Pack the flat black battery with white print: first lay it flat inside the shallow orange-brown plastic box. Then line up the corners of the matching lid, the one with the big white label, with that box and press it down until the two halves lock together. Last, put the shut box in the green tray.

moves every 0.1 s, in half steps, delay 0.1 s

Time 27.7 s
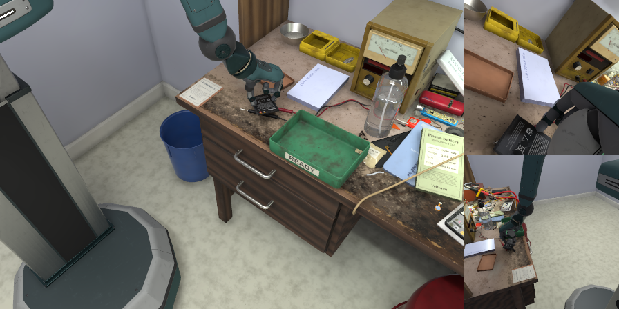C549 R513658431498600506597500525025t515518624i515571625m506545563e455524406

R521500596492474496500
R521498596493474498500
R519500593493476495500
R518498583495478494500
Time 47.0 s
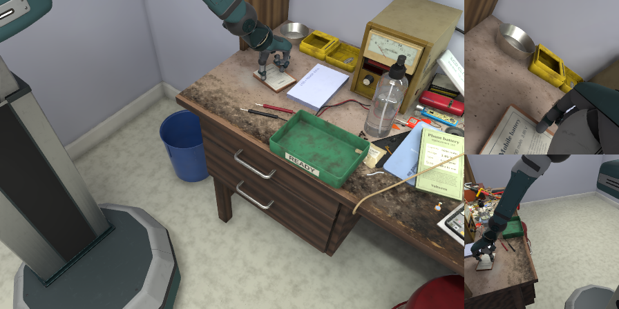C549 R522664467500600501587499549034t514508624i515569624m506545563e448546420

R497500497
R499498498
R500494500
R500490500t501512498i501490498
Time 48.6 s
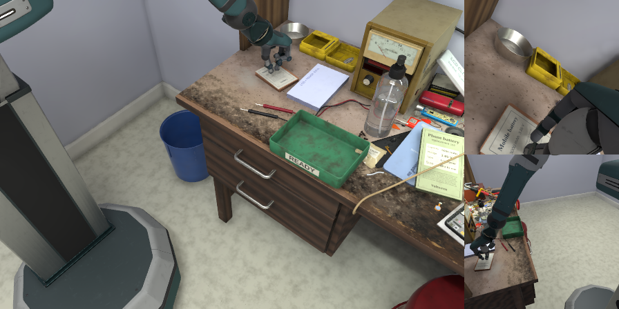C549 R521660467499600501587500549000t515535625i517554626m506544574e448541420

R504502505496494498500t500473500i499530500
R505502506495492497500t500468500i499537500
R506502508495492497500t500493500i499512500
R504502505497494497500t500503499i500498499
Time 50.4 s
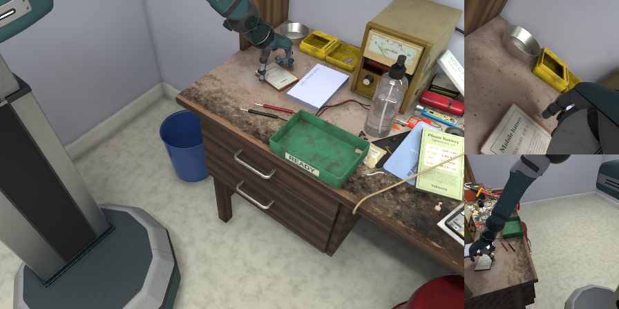C549 R523664468502600497584500554060t515496624i515597625m506544574e448547420

R500508500
hold
R500500500
Rt500506500i500494500
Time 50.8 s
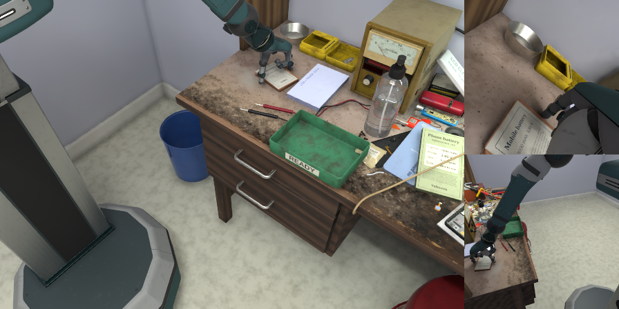C549 R523666468502600497584500554060t515496624i515597625m506544574e447549420

hold
Rt500505500i500495500
Ri500495500
Rt500505501i500495501
Rt500511501i500490501m500500497
Rt501517500i501485500
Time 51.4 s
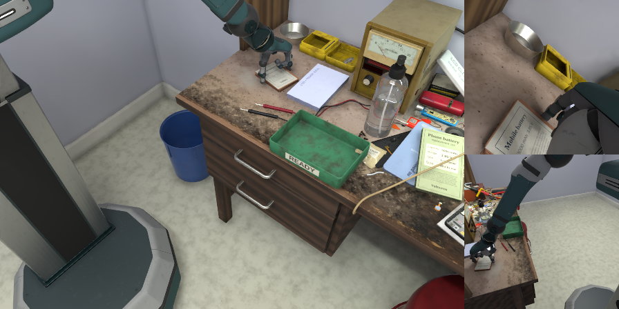C549 R523666468502600497584500554052t515501624i515591625m506544574e447549420

Rm500500497
Rt500515500m500500497
Rm500500497
Rm500500497
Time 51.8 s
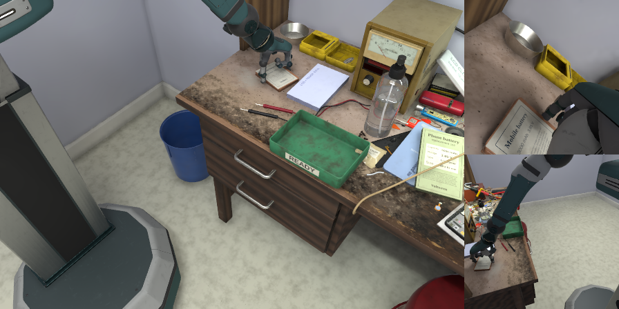C549 R523666468502600497584500554049t515503625i515590625m506544570e447549420

hold
R500498500t501515500m500500497
R500496500
Rm500500497
R500496500
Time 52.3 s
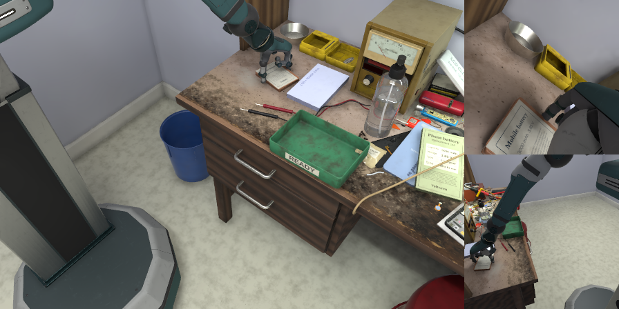C549 R523666468502600497584500554049t515503624i515590625m506544566e447549420

R499494498
R499492498m500501498
R499490498
R500488500
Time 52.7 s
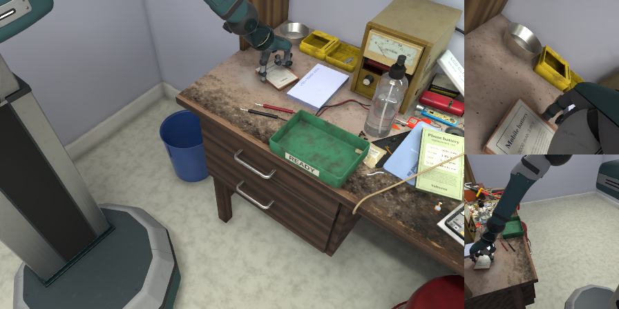C549 R523665468502600497584500554049t515503624i515590625m506544564e447548420

R501484502
R500486500
R499486498
R500490500
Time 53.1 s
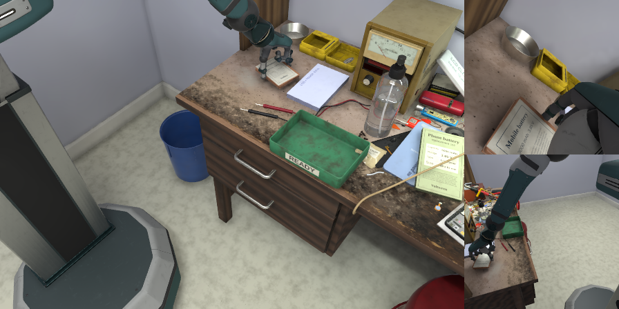C549 R523662468502600497584500554050t515503624i515590625m506545562e448545420

hold
hold
hold
hold
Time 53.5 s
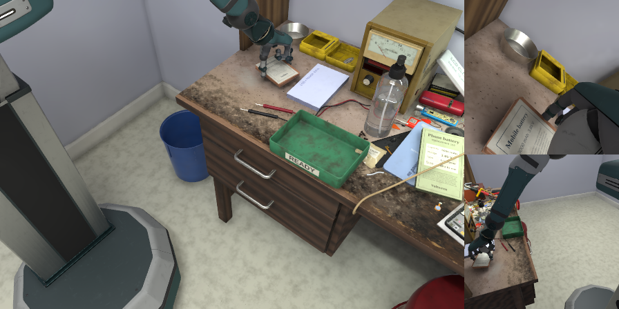C549 R523661468502600497584500554050t515503624i515590625m506545562e448544421

Rt501513500i500488500
Rt501510501i500490501
Rt500508501i500492501
Rt500507501i500493501
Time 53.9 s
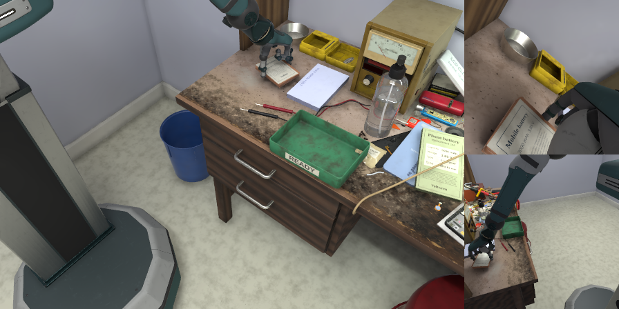C549 R523661468502600497584500554050t516503625i515590625m506545562e448544421

Rt500506500i501494500m500500501
Rt500505500i500495500m500500502
hold
Rt500505500i500496500m500500502
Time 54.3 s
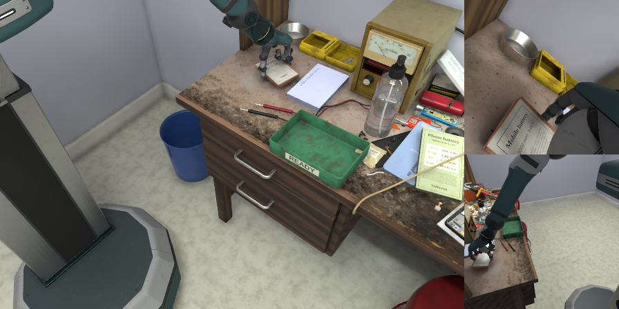C549 R523661468502600497584500554051t516502625i515591625m506545563e448544421

R499494498t500506500i500495500m500499502
R501476492t500512501i501489501
R503456482500502500500t500517500i501484500m500500499
R508446465500506500500
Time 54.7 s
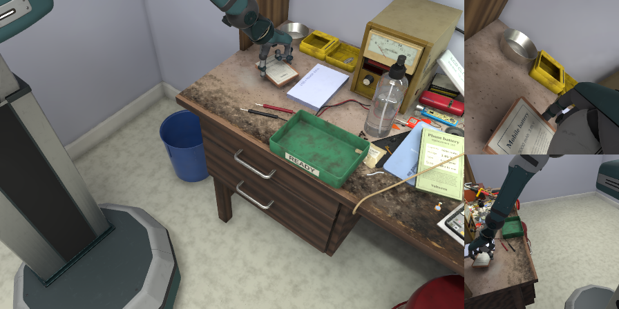C549 R523659468502600497584500554050t516502624i515591625m506544566e448541420

R511448447498508501500t500517500i501483500m500501498
R516454428498512501500
R521460411500516500500t501517500m500501499
R523468401500516500500
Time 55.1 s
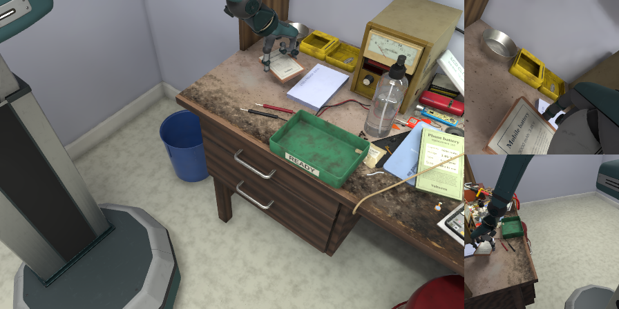C549 R525649457502600497587500549049t515503625i515590625m506545564e451528416

R524476396498516501500
R524488390497516500500
R526496389496514498500
R526498389490504498500
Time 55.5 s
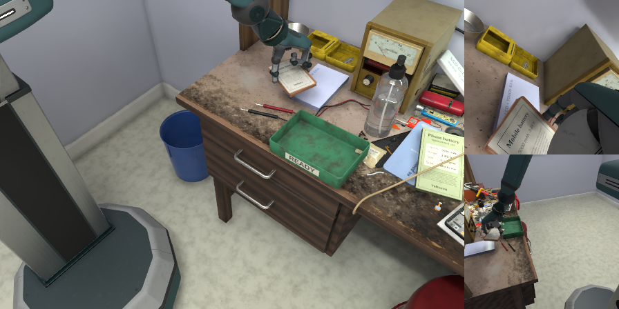C549 R530644436502600496592500538050t515503625i515590625m506545563e454520406

R524500390483496495500
R521500390481492492500
R521504393480490491500
R519522412484490493500
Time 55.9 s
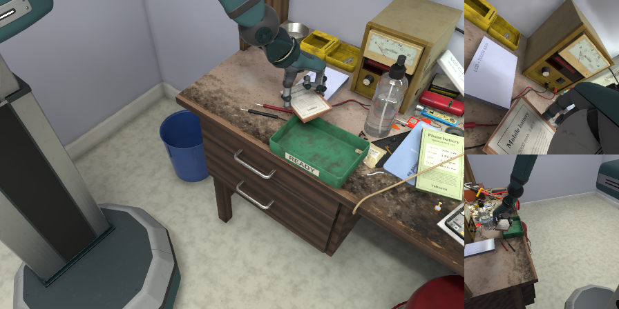C549 R535644413506599487592500539050t515503625i515590625m506545563e457519395

R514544437488494494500
R506560467
R501564486
R499550496499500498500
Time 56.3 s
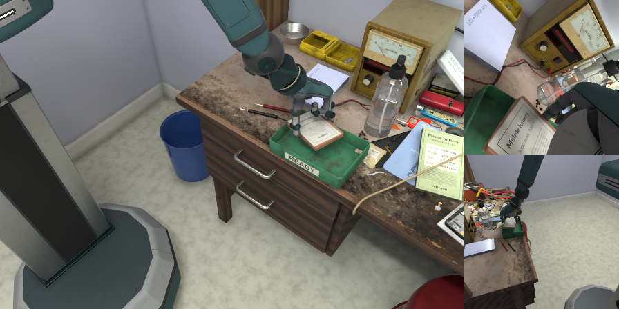C549 R538652400510597478590500543050t515503625i515590625m506545563e459527389

R499534498
R500524500
R500522500500500500500
R500520500
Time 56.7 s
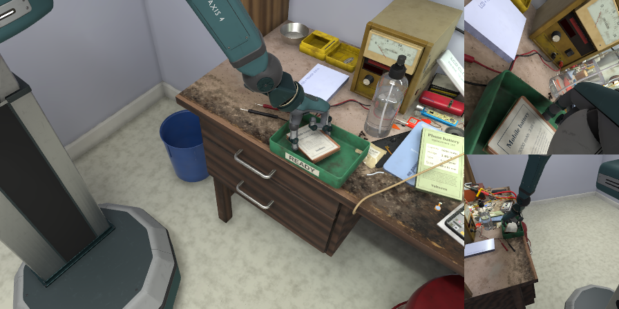C549 R538660399511597478590500543050t515503625i515590625m506545563e460535389

R500518500t500513500i500488500
R500512500t500504500i500496500
Rt500499500i500501500
Rt500497500i500503500
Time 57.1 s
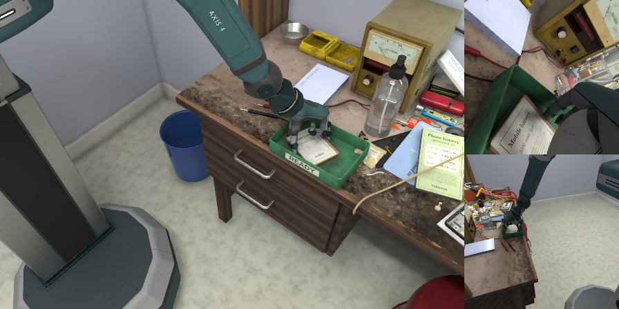C549 R538665399511597478590500543051t515502624i515590625m506545563e459539389

hold
hold
hold
R500492500i501501500
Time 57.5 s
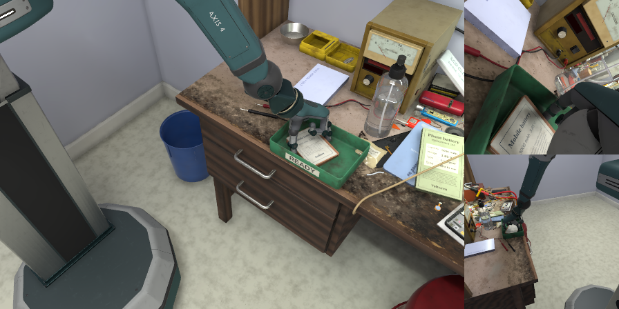C549 R538664399511597478590500543055t515499624i515593625m506545563e459539389

R500484500
R500470500i500502500m500499503
R497458500i500501500m500499505
R496436498501502502500m500499507
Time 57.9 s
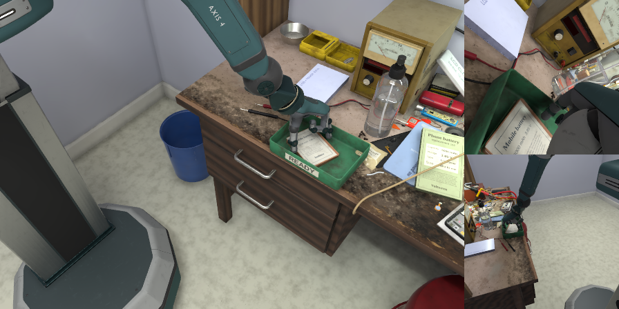C549 R538662399511597478590500543055t515499624i516594625m506545563e459536389

R492422496504506502500m500499506
R481418495509514505500m500499505
R469424494513520507500m500500503
R468440492515520506500m500500502
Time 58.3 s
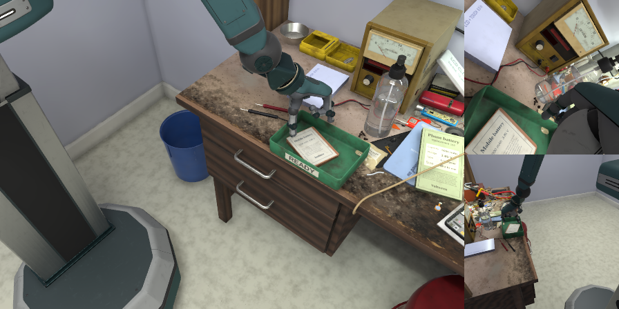C549 R536646399509598481592499539055t515499624i515595625m506543572e459520388

R477458493511516504500
R488478494505510503500
hold
hold
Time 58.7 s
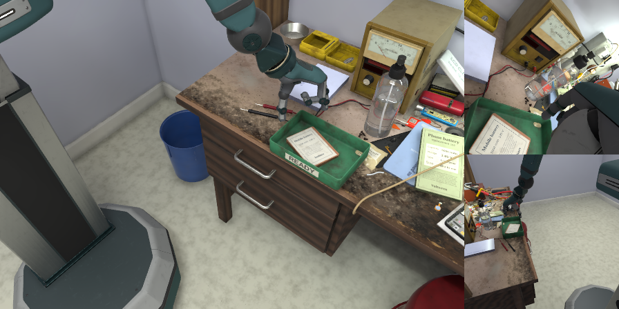C549 R531637398504599488596499528055t515499624i515595625m506543574e456509387

hold
R500500500500500500500
hold
hold
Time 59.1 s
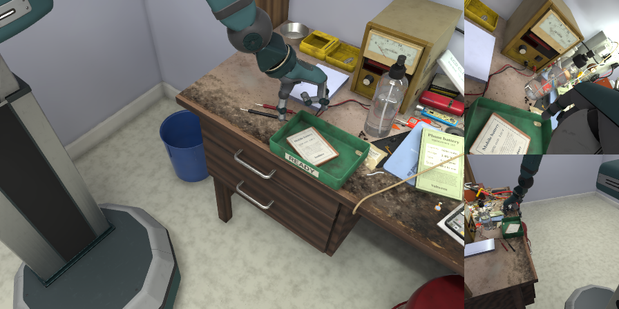C549 R531637398504599488596500528055t515499624i515595625m506543574e456509387

hold
hold
hold
hold
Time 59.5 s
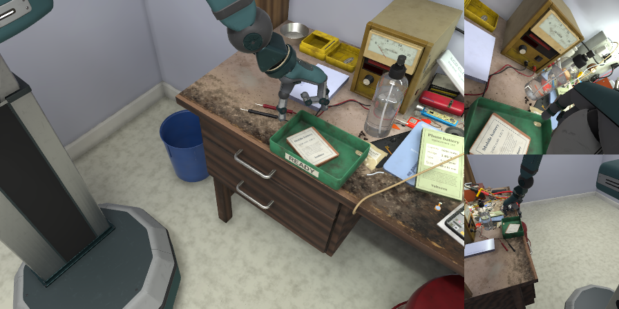C549 R531637398504599488596500528055t515499624i515595625m506543574e456509387

done
